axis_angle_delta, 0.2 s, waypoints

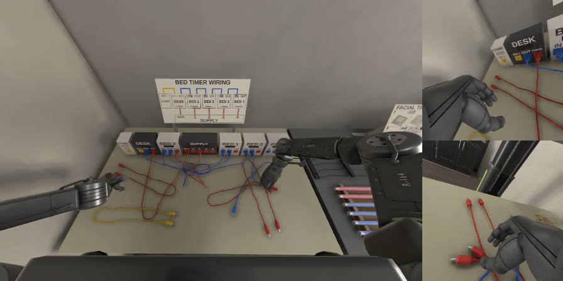R 396 -285 53, -10 -10 -99, -72 69 0, 27, tips 13 19 104, 17 59 105, 3 59 105, -11 59 102, -23 62 91. L 360 380 133, 10 -10 -99, -71 -71 0, 28, tips 13 -19 104, 17 -60 105, 3 -59 105, -11 -60 102, -23 -62 91. Base. Head 0 50. Camera 130 1 705, 64 0 -77, 0 -100 0

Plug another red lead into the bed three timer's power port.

right position: -2.6 -2.4 -1.2; rotation: -0.01 0.02 1.00 2.5; gripper: 2.8; thumb: 0.0 0.0 0.0; index: 0.0 0.1 0.0; middle: 0.0 0.0 0.0; ring: 0.0 0.0 0.0; little: 0.0 -0.1 0.0
left position: 0.0 0.0 0.0; gripper: 2.7; thumb: 0.0 0.0 0.0; index: 0.0 0.0 0.0; middle: 0.0 0.0 -0.1; ring: 0.0 0.0 0.0; little: 0.0 0.0 0.0
base: 0.0 0.0 0.0
head: -0.1 0.0
